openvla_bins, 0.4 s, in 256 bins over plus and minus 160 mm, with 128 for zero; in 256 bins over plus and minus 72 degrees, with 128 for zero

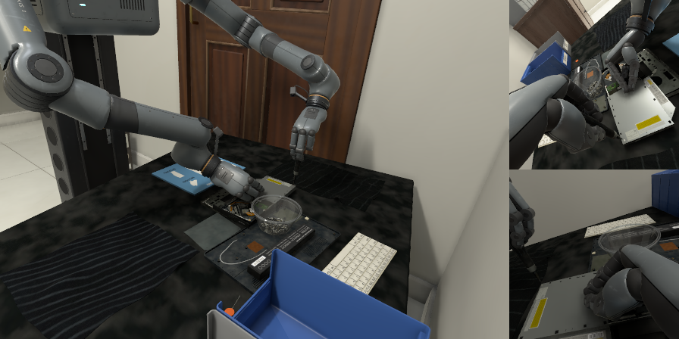R 10 57 863, 59 41 70, 58 39 -72, 0, tips 17 38 122, 24 50 125, 6 44 71, -13 40 63. L 126 -45 877, -8 90 42, 42 -36 84, 7, tips 16 -34 123, 24 -57 124, 6 -59 124, -14 -43 56. Base. Camera 960, 7 -90 -44

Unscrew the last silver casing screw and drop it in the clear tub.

128 128 128 128 128 128 0 128 128 128 128 128 128 128 128 128 128 128 128 130 127 132 117 204 166 0 128 128 128 128 128 128 128 128 128 128 128 128 128 128 128
